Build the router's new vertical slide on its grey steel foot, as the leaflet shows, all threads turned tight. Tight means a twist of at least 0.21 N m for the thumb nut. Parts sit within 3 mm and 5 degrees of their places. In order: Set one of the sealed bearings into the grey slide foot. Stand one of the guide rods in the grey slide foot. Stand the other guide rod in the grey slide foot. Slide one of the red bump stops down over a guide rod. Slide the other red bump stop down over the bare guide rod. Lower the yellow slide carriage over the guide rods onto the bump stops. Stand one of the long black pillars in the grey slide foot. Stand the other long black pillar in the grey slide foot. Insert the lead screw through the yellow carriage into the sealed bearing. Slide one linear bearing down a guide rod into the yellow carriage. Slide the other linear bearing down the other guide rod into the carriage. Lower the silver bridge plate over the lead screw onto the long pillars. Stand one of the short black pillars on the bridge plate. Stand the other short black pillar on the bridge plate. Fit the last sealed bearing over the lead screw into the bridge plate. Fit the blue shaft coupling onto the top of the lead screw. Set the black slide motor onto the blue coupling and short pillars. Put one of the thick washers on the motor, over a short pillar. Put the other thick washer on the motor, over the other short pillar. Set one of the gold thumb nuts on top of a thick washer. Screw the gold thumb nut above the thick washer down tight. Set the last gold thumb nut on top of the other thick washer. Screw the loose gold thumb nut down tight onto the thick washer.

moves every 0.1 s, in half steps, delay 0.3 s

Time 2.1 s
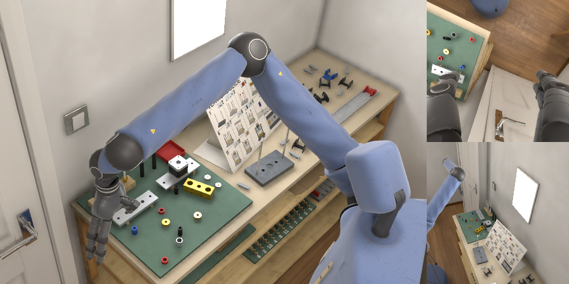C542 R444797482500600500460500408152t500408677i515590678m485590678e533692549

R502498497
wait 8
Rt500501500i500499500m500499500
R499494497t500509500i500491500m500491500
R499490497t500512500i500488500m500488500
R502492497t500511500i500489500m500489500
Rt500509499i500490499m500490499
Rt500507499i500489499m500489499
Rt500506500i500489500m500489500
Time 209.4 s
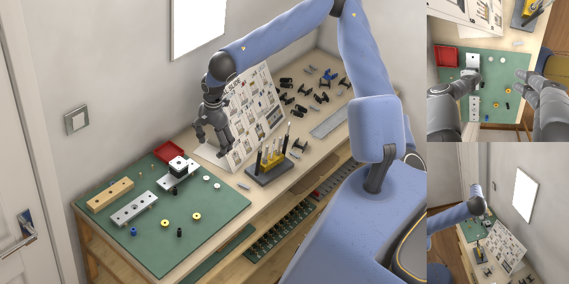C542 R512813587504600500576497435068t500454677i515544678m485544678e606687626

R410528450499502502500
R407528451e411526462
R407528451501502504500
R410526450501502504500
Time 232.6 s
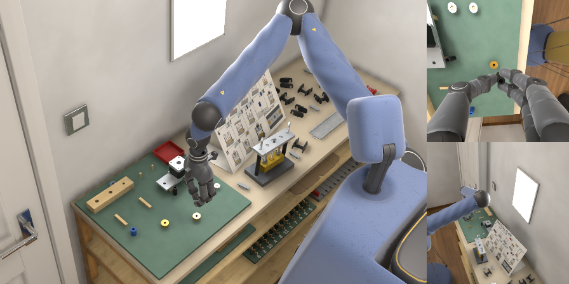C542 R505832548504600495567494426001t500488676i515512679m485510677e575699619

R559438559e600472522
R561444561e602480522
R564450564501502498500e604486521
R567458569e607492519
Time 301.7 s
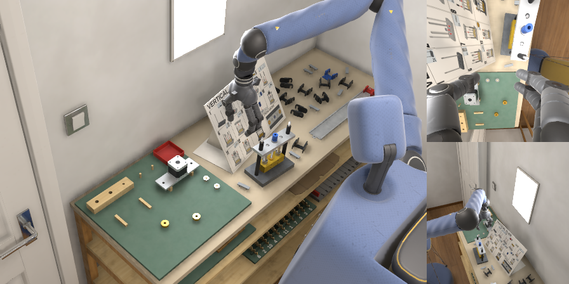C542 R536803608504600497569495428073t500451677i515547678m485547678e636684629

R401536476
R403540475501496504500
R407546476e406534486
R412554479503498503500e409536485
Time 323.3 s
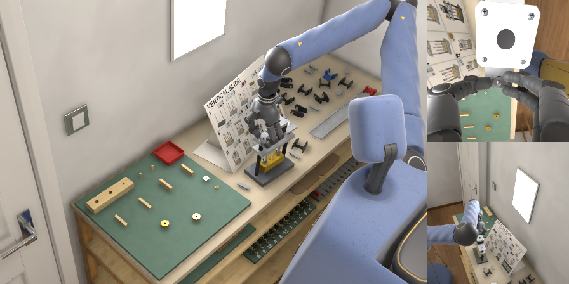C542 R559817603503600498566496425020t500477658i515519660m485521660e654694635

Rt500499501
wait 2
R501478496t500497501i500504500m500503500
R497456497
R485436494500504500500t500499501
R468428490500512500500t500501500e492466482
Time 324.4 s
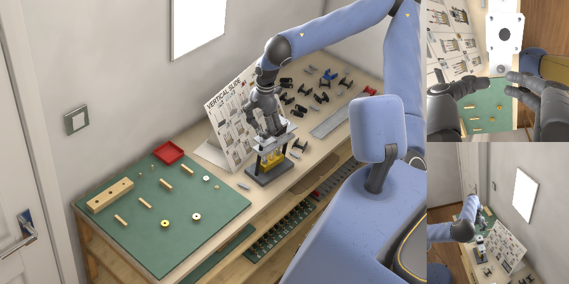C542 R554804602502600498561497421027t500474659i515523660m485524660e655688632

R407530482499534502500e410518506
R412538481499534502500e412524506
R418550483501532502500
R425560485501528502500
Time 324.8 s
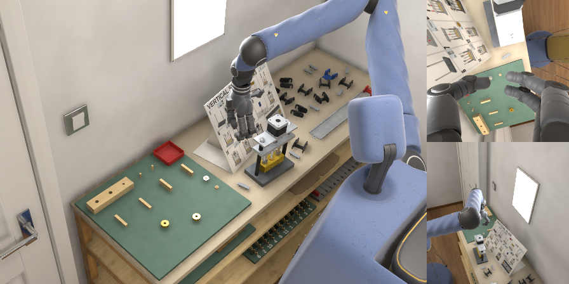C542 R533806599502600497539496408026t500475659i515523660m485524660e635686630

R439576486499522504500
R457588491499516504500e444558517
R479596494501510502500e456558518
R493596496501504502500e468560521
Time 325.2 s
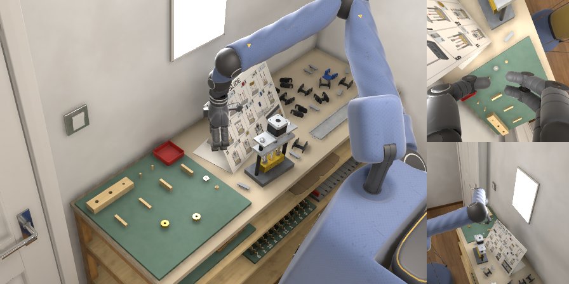C542 R516818596502600497517496402026t500475659i515523660m485524660e615691631

R501592498e476562523
R502584499e480556520
R501564496
R499540496
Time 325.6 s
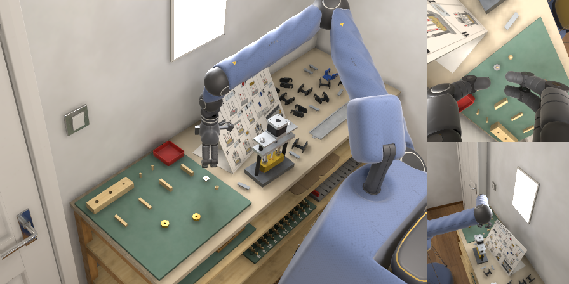C542 R512839595501600497511496401026t500475659i515523660m485524660e603703634

R501516496
R503504497
hold
hold
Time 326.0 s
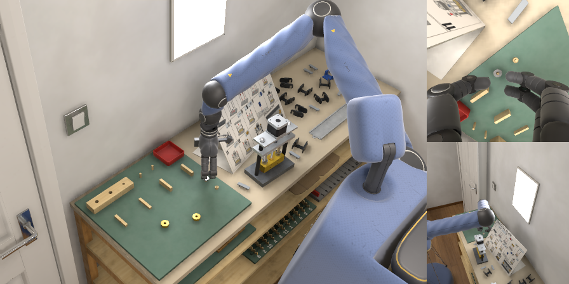C542 R511851595500600497511497401026t500475659i515523660m485524660e599712636

R499514498
R497532497
R499544498
R499542498e486528505
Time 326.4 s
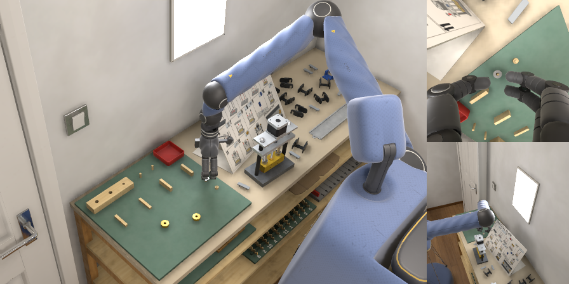C542 R512852595500600497511497401026t500475659i515523660m485524660e599712637

R501534496
R499522498
R501512498
hold
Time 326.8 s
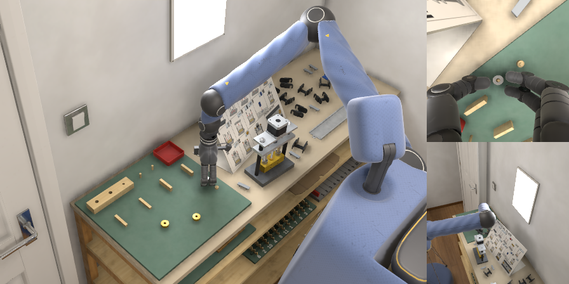C542 R511861595500600497511497401026t500475659i515523660m485524660e596718638

hold
hold
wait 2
Rt500505500i500495500m500495500
hold
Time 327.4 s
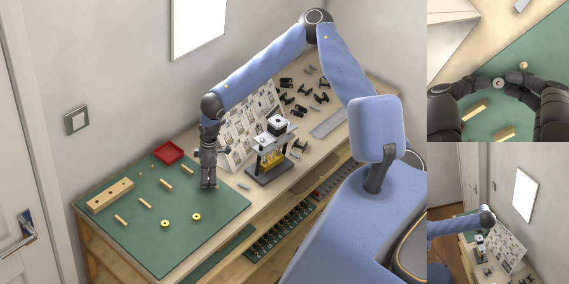C542 R511864595500600497511497401026t500475658i515523660m485524660e595720638

Ri500495500m500495500
Rt500503500i500495500m500495500
Rt500503500i500495500m500495500
Ri500495500m500495500
Rt500498500i500495500m500499500
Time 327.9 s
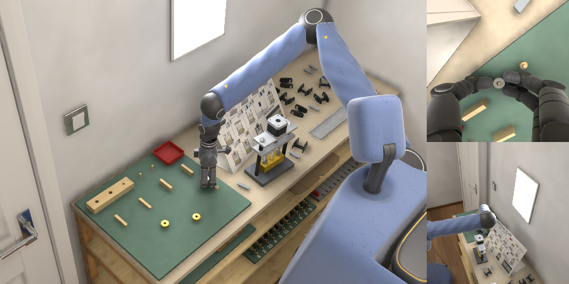C542 R511864595500600497511497401017t500480658i515518660m485519660e595720638

Rt500500499i500499499m500499499
Rt500501499m500499499
hold
Rt500502500i500499500
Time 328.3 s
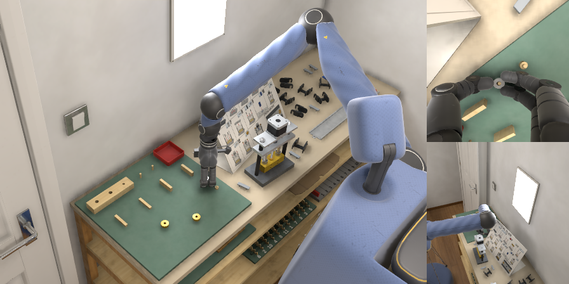C542 R511864595500600497511497401012t500480658i515514661m485515660e595720638

Rt500502500
hold
Ri500498499
Rm500498500
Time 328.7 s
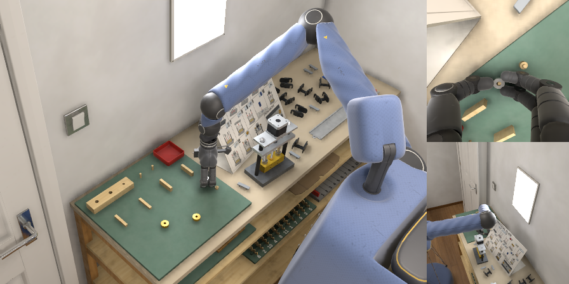C542 R511864595500600497511497401012t500481658i515514660m485515660e595720638

R501484498
R501460498
R501430496e518460492
R501404496t500502499e524442486
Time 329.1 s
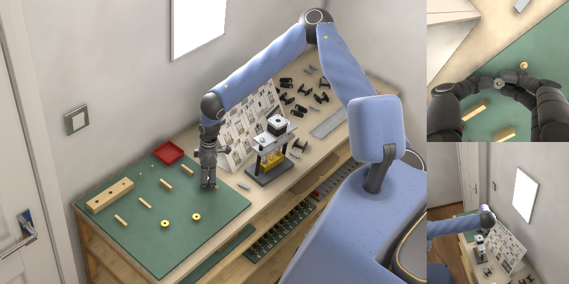C542 R512864595500600497511497401011t500481658i515514660m485515660e595720638

R499388496m500498499e529438485
R501386496e531440483
R506388502e536440482
R517390506501496498500e545444485
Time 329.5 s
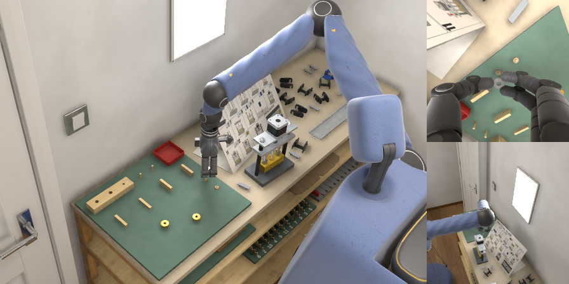C542 R512848595500600497511497401011t500481658i515514660m485515660e600711636

R532394510501492498500e559448488
R549402517501488498500e572454492
R564414523499484498500e586460495
R575424530499482498500e596468496
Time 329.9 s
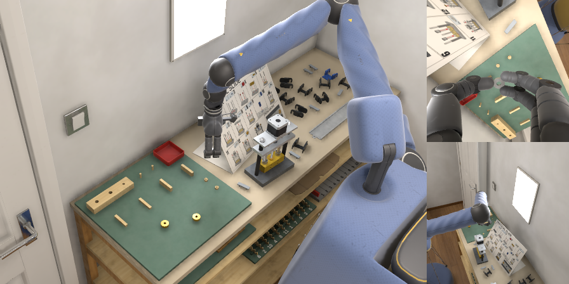C542 R514824597500600497513497401011t500481658i515514660m485515660e609697633

R582434534501480498500e600478497
R588442535501480498500e604486498
R592450536501478498500e606492498
R596458537501476498500e606500498
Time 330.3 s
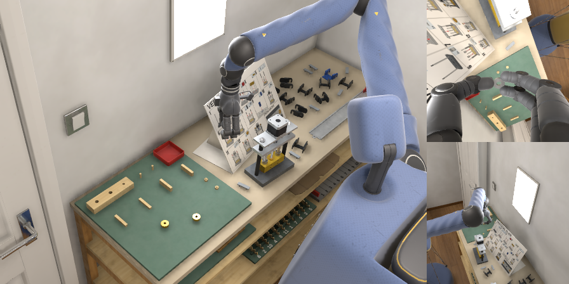C542 R528806603500600497525497403011t500481658i515514660m485515660e628688631

R597466540501476498500e604508498
R601476541501476498500e604516496
R603484541501476498500e604526496
R603492541499476496500e602534497
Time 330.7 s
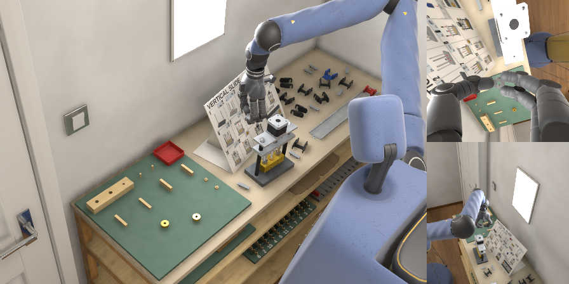C542 R548796611500600497541497409011t500481658i515514660m485515660e651686630

R601508541499476496500e595544500
R595530539501478498500e588556502
R577556530501482498500e570562510
R553578520501486496500e541560517
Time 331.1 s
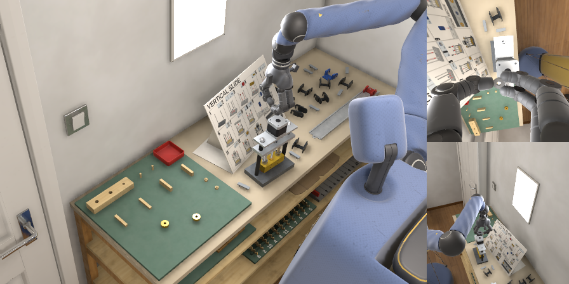C542 R570793620501600496556496417011t500481658i515514660m485515660e675691629

R529578509503492497500e516548517
R510560503e507534514
R503532497e502520509
R501512496500500500500e503510503
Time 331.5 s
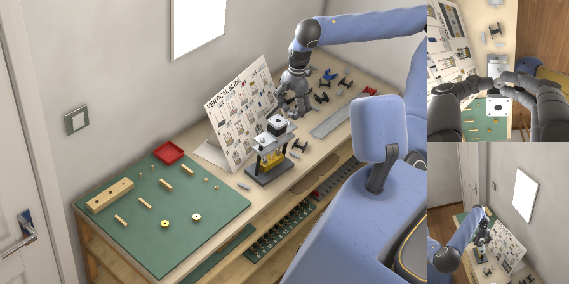C542 R585806627502600495566495425011t500481658i515514660m485515660e690703631

R501500496e506508502
hold
hold
R499500498
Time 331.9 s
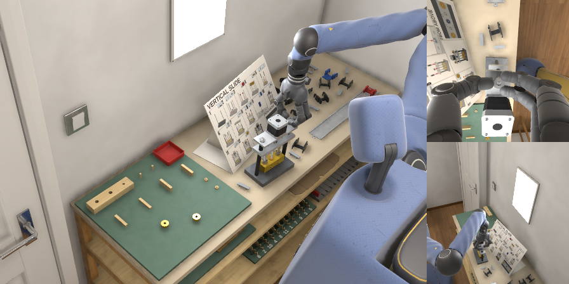C542 R586813627503600496566495425011t500481658i515514660m485515660e690707632

R499504496
R499506496
R499506496
R499506496502500501500
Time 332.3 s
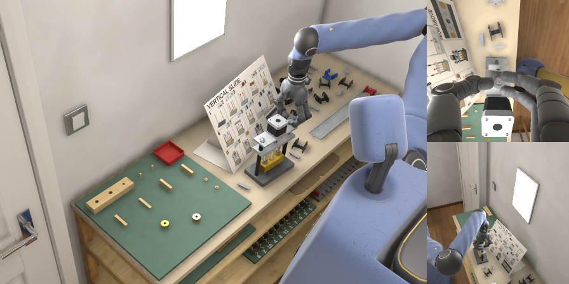C542 R586813627503600496566495425011t500481658i515514660m485515660e690707633

R499506496
R501504496
R501506496
R501506498
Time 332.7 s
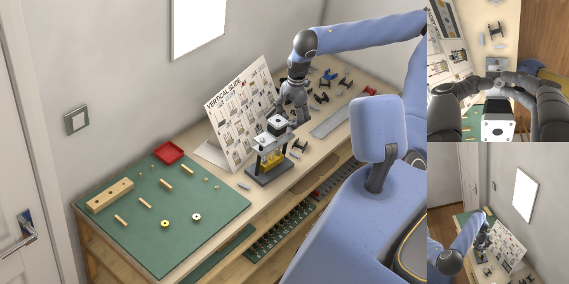C542 R586816627502600497566496425011t500481658i515514660m485515660e690708633

R499502498
hold
hold
Ri500499500m500498499
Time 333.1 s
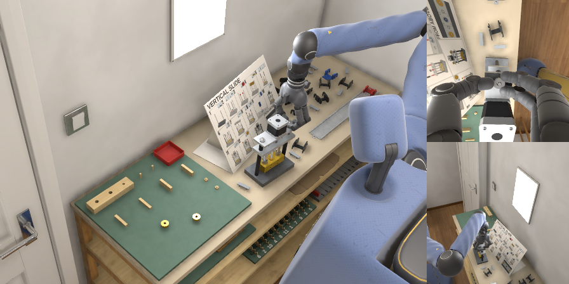C542 R586817627502600497566496425010t500482658i515514660m485515660e690708633

Rt500501500m500499500
Rt500499500i500501500m500501500
Rt500497500i500502500m500502500
Rt500496500i500504500m500504500
Rt500496500i500504500m500504500
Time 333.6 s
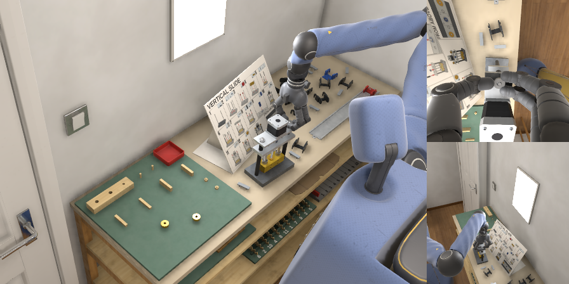C542 R586817627502600497566496425010t500482658i515514660m485515660e690708634

Rt500496500i500504500m500504500
Rm500502500
hold
hold
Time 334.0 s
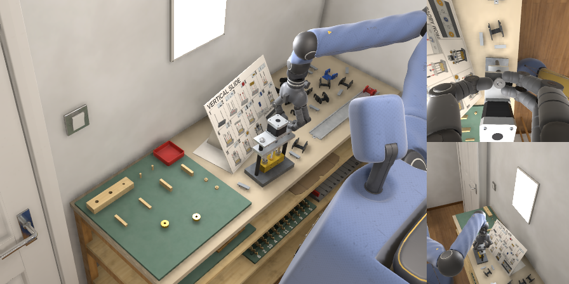C542 R586817627502600497566496425016t500479658i515517660m485518660e689708634

Rt500499501
hold
hold
R501484496
R501470496
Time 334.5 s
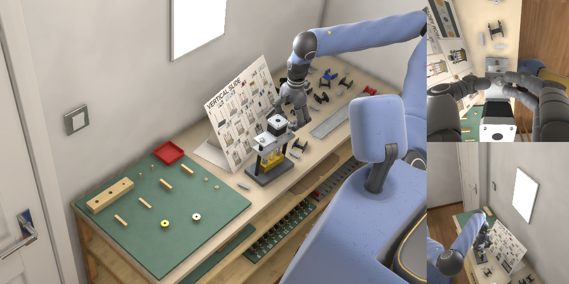C542 R586817627502600497566496425021t500476658i515519660m485519660e689708634

R501456496t500502500i500501500m500501500
R499452496e509482488
R499460498
R499472498
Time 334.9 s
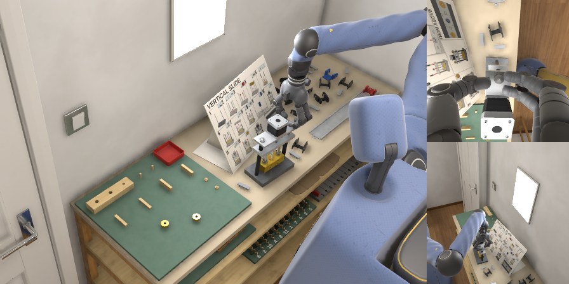C542 R586813627502600497566496425022t500476658i515520660m485520660e690708633

R501484498t500500501
hold
hold
hold
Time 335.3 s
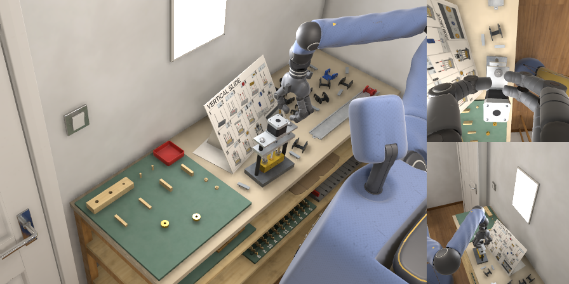C542 R586806627502600497566496425020t500478658i515520660m485520660e691704631

Rt500498503i500503503m500503503
Rt500485513i500517513m500518513
Rt500461520i500543520m500543520
Rt500443516i500557516m500557516
Rt500451506i500552505m500551505
Rt500467498
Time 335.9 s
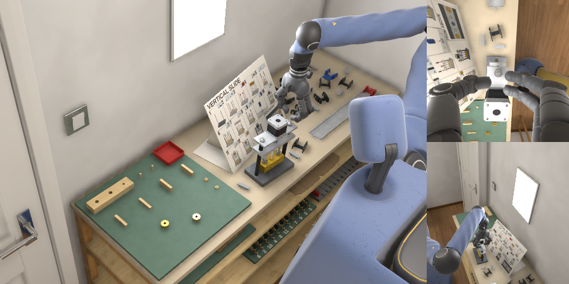C542 R586806627502600497566496425029t500474663i515525664m485525665e691704631

Rt500484497i500514497m500514497
hold
Rt500497499m500503499
R494494490t500508500i500492500m500492500
